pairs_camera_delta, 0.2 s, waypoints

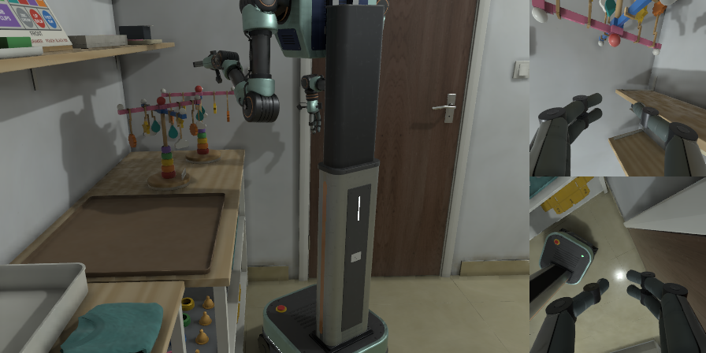R 248 -230 2035, 12 95 28, 41 -31 86, 24, tips 0 -21 145, 12 20 146, -12 20 146. L -252 -473 1712, -49 -20 85, -86 28 -43, 42, tips 0 30 146, 12 -29 146, -12 -29 146. Base. Camera 1390, -2 -94 -33

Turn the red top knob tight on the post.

done
